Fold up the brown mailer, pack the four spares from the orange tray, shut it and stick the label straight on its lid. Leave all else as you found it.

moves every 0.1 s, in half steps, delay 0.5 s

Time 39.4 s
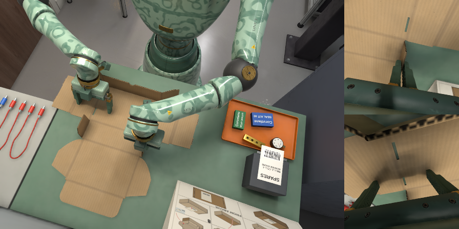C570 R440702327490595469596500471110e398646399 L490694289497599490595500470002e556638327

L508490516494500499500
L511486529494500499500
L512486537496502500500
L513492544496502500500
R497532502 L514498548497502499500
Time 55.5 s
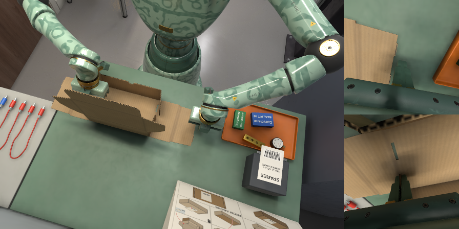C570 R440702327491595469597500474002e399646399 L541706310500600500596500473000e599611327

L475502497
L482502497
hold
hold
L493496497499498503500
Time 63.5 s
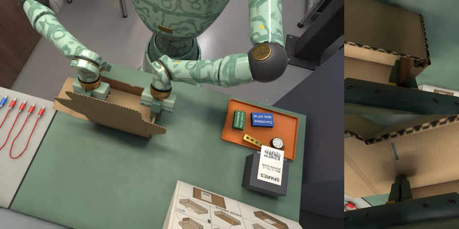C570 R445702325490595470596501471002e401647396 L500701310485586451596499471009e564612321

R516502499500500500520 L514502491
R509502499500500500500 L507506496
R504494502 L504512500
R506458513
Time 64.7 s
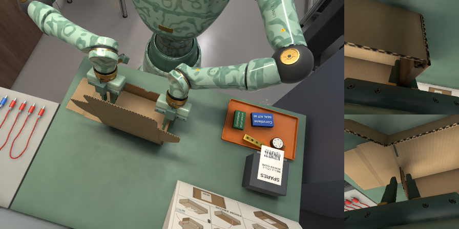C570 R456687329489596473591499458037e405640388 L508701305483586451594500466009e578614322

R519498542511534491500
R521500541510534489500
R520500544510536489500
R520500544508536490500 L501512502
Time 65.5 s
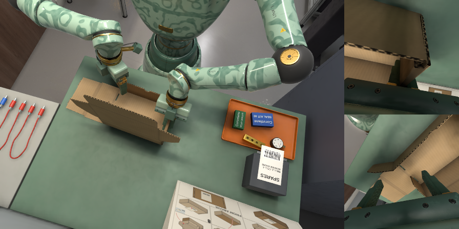C570 R463681344494599490557495418090e403631385 L508701305483586451594500466009e578614322

hold
R500504500
R505522497e506524501
R507544496502500499500e512540504
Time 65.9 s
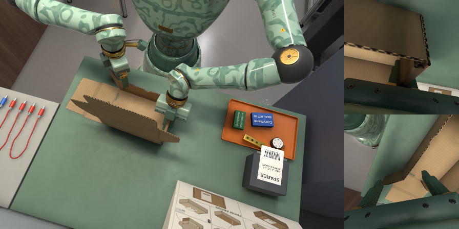C570 R466681350498600494543496410090e402629385 L508701305483586451594500466009e577614322

R505556497e510544508
R498552497502500499500e507538512
R484532489
R468510480
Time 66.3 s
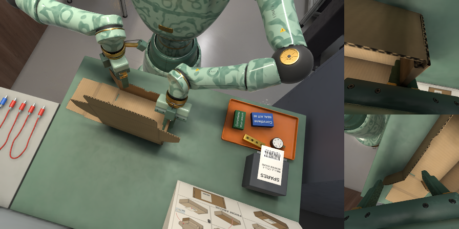C570 R467684350498600495543496410090e403631386 L508701305483586451594500466009e577614322

R461500472
R465498470
R478498481
hold
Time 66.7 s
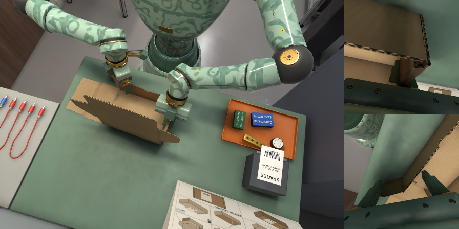C570 R465693348498600496543497410090e404639388 L508701305483586451594500466009e578614322

hold
R500500500500500500470
hold
hold
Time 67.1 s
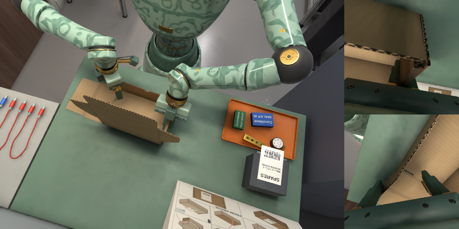C570 R459692343499600496543497410090e402638390 L508701305483586451594500467009e577614322

R502500499
R499500503500500500480
R488500515
R478500528500500500488 L501512502
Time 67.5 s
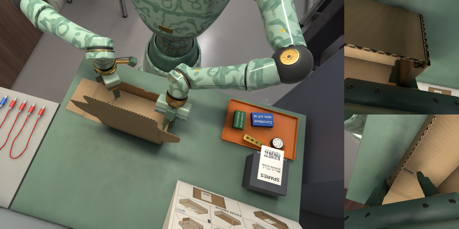C570 R458692343499600496543497410060e402638390 L508701305483586451594500467009e577614322

R471500537
R472502534500500500492
R480502513
R486500492501500502490
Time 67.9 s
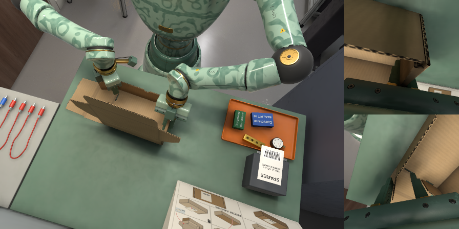C570 R458692344499600496543497410040e401638391 L508701305483586451594500466009e577614322

R489498479501500502490
R490500473501498502493
R493500467501498502494
R496500467501496502500
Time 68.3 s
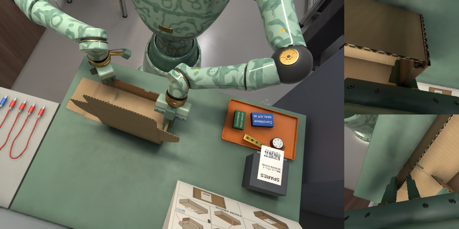C570 R453693350499600495543496410021e395638397 L508701306483586451594499466009e577614322

R501500471501482502500e515508486
R504500476499468503500e516510488
R508500479499462503500e516508488
R510500482499462503495
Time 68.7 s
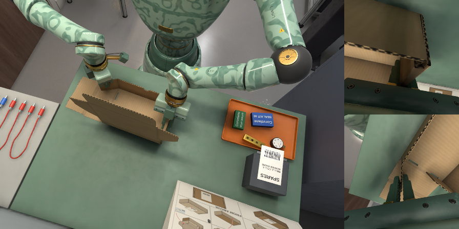C570 R451692345499600496543497410005e397637395 L508701306483586451594500467009e577614322

R513500483501462502500
R514500484501462502500
R515500483498460501500
R516500485498462501500
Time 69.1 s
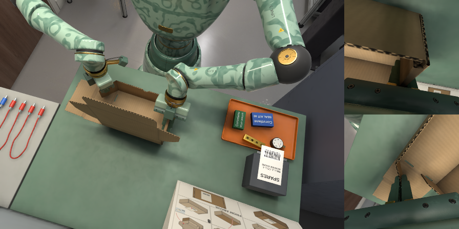C570 R452692340498600496559498419003e400638392 L508701305484586451595499468009e577614322

R518500487498462501500
R519500486498462501500
R520500487498464501500
R521500489498464501500
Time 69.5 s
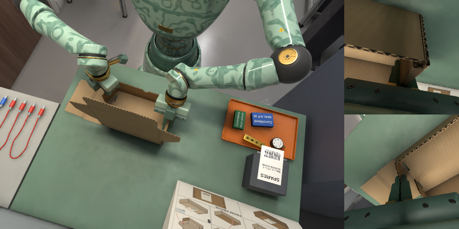C570 R455692337499600497580499440002e403639389 L508701305484586451595500468009e577614322

R522500491498464501500e516514492
R524502490497464499500
R525502491497464499500
R524502492500464500500
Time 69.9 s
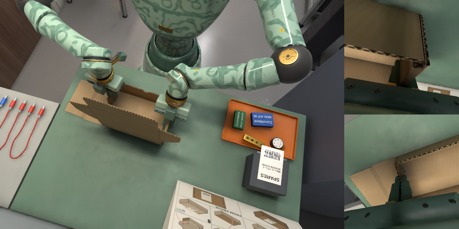C570 R458692335498600497595501468002e406640387 L508701305484586451595500468009e577614322

R524502492500464500500
R525502494499464498500
R526502496499466498500
R526500496501466497500
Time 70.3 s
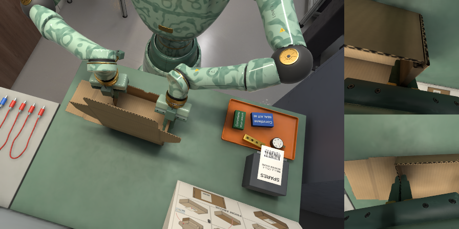C570 R461692335498600498600501494002e409642385 L509701305484586451595499468009e577614322

R527502497501464497500
R528502499500464496500
R526500500500464496500e517516497
R527500502501464497500
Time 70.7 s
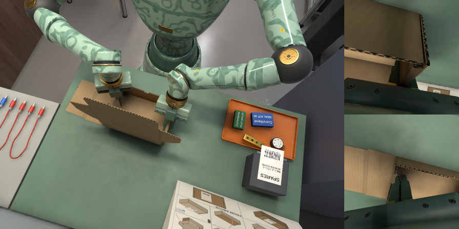C570 R465692335499600500598501522002e412643383 L509701305484586451595499467009e577614322

R527502505502464496500
R527502505501462494500
R525502506504462495500
R525502506504466495500
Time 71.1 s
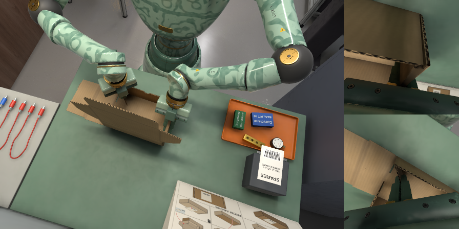C570 R468692336499600502588500548002e414644382 L509701304484586451594499467009e578614322

R521502503504478495500
R516502499502492496514
R508502490502512496512
R496504486503528498513
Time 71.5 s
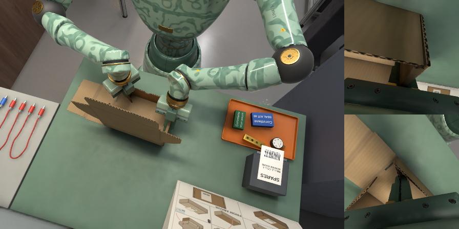C570 R471693338500600502571499570002e416646382 L509701304484586451594499467009e578614322

R479502482498538501500
R469500481495540503520e486498509
R460498485495538503500e481500514
R451496490497536502500
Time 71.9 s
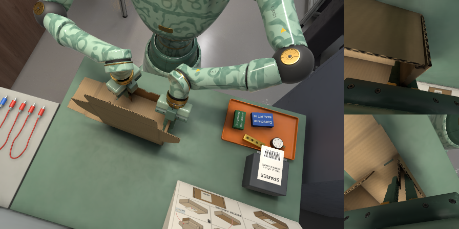C570 R473693337501600503569497572014e417646382 L509701305482586451594500465009e578614322

R449480501498536501500
R450462508498536501500
R460446508500534500500
R467442507500534500500
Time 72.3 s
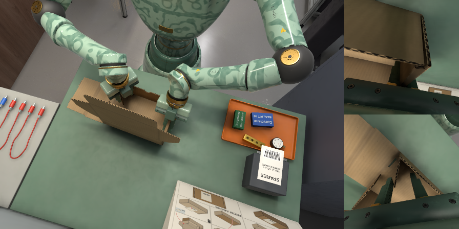C570 R465692334500600501587500550040e414645383 L509701305483586451594500466009e578614322

R456460509501534502500
R439484512503536501460
R431502515502536499500
R431512515500534500500
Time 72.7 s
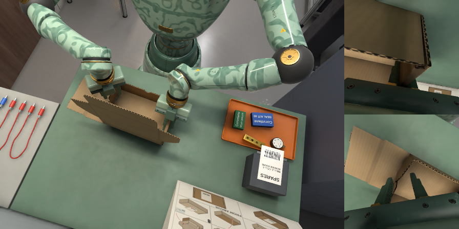C570 R456684335500600499597500526040e406639386 L509701305483586451594499466009e578614322

R433520514500534500500e471510544
R435526513500534500500
R439534515501534502500
R440538514501532502500
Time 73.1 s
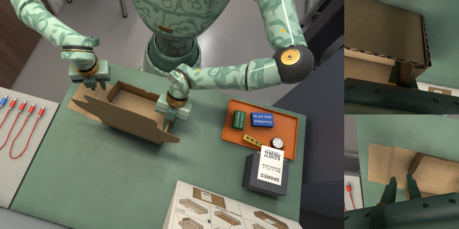C570 R445680338500600500600500503000e397633392 L509701305483586451594499466009e578614322

R436546514500522500500
R434554515500512500500
R448558511
R469554508
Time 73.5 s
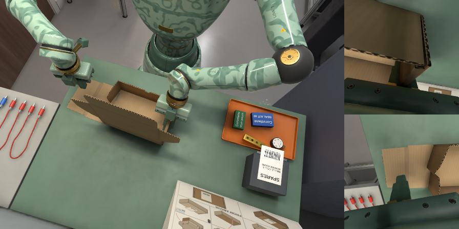C570 R431686341500600500597500477000e391635402 L509701305483586451594499466009e578614322

R486540504
R496522500
R500512500
R502510499
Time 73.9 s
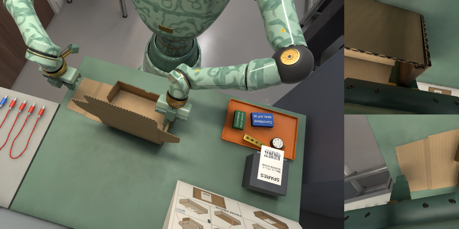C570 R418697343500600500594500466000e389639410 L509701305483586451594499466009e578614322

hold
hold
R500500500
hold
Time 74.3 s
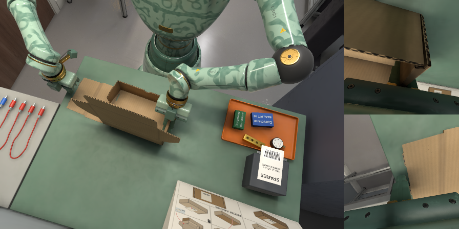C570 R416703344500600500594500467000e389642411 L509701305483586451594500466009e578614322

hold
R500504500
R500506500
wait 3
R509502499
R518500498
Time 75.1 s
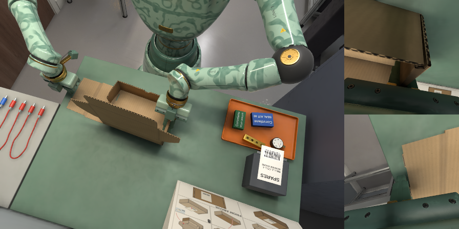C570 R417704344500600500594500467000e389642411 L509701305483586451594500466009e578614322

R518500498
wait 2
R507494500498500497500
R507488500498502494500
R508482497497502488500
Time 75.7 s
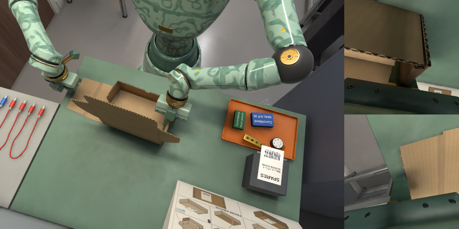C570 R418704344499600500594501466000e390642410 L509701305483586451594499466009e578614322

R510478496494500483500
R511474495490500473500
R516472495489500467500
R519472493487500464500
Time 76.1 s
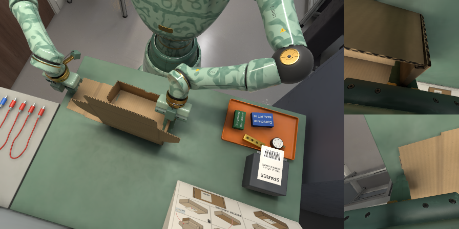C570 R418703344500600499594500466000e389642411 L509701305483586451594499466009e578614322

R521476492487500464500
R522480491487500464500
R524482492487500464500
R524486492487500464500
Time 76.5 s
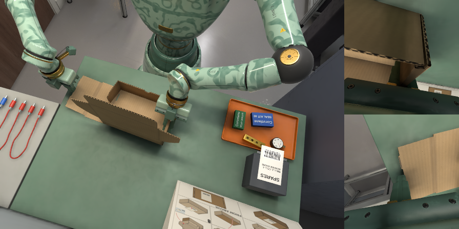C570 R420697343517598493592482466000e387640416 L509701305483586451594499466009e578614322

R524490490487500464500
R528496487489502467500
R532502487490502473500
R530514488492500484500
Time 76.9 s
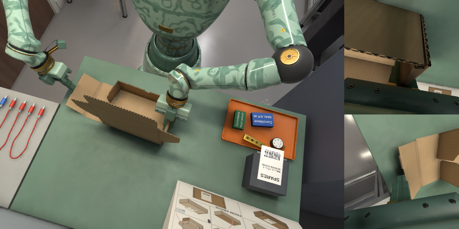C570 R423693342542590485584456469000e385641422 L509701305483586451594499466009e578614322

R525528491497500495500
R524538492503500505500
R525540491506500513500
R517524494507500519500
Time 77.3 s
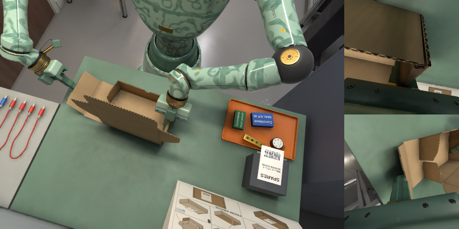C570 R428692340560577478573437473000e387645425 L509701305483586451594499466009e578614322

R512502497508500524500
R510478496507500522500
R511462495505500516514
R516450492504500507508
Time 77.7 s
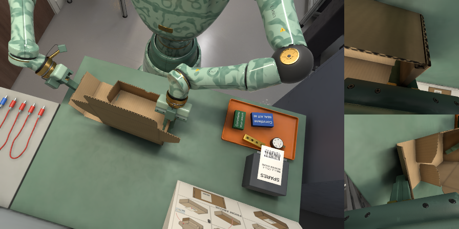C570 R433698339561576478572436473000e389649422 L509701305483586451594499466009e578614322

R527446490501500502525
R541454483 L499512503502500499500
R555468479500498500532e517504463
R562480478
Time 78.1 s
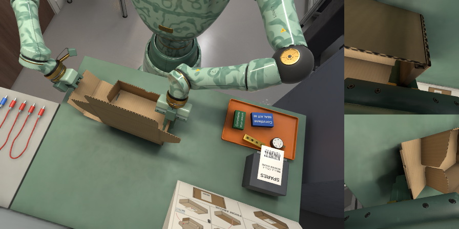C570 R436697338548586482580448471000e389646417 L509701305482586451594500466009e578614322

R560490479
R554494480
R549496481
R546504483503500505500
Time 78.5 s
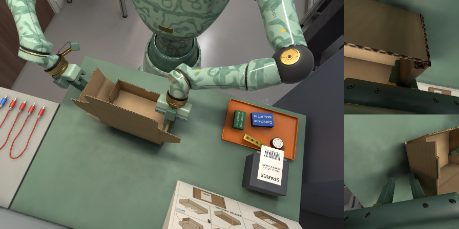C570 R442687335546587482582450470049e390643411 L509701305483586451594500466009e578614322

R536512487507500515500
R524518492510500527500
R510518496511500533497
R501514497511500536500
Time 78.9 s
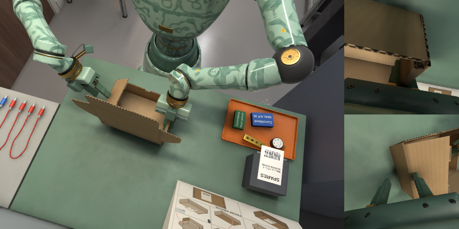C570 R454684331546587482582451471052e395645403 L509701305482586451594500466009e578614322

R496512498509500537496
R493510497504500536500
R494510494496502535497
R491516489485502533500
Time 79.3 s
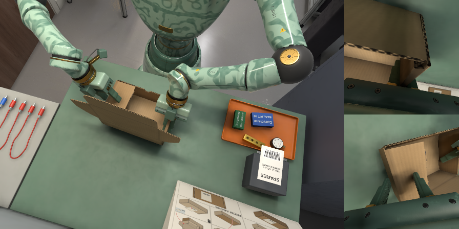C570 R461686329534593487588464468052e401642394 L509701305483586451594499466009e578614322

R489522486475502528494
R488526484469502522500
R491530482466500514496
R490532485467500511500
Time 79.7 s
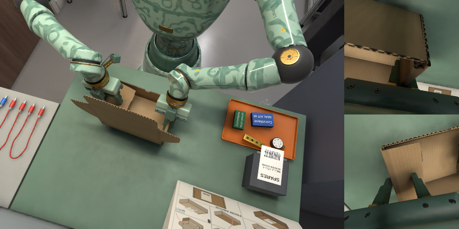C570 R460689328505599490594492466043e406637385 L509701305483586451594499466009e578614322

R491532486469500510497
R489526490476500508500
R490518495485500507490
R487506499
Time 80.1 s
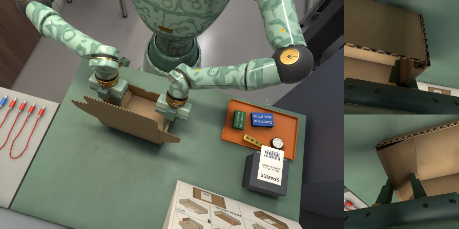C570 R458692325489596473594501465034e407640386 L509701305483586451594499467009e577614322

R484504501499500503490
R484506501499500503490
R488508500500502504490
R493508500503502505491
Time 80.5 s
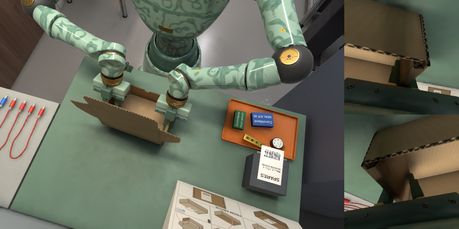C570 R457698323484588455594500465027e406645390 L509701305483586451594499467009e577614322

R494508499
R496508498503500501495
hold
R499508498503502501500
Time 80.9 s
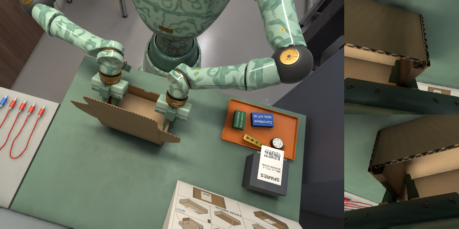C570 R455697323485586451594498466017e404645392 L509701305483586451594499467009e577614322

hold
hold
hold
hold
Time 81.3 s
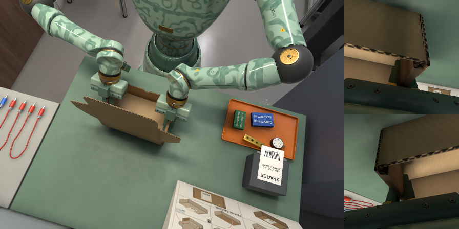C570 R454697323483586452594500466009e404645392 L509701305484586451594499467009e577614322

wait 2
R499510498
R499516498
R499522498
R499528498
R499530498
R499530498502502499500
hold
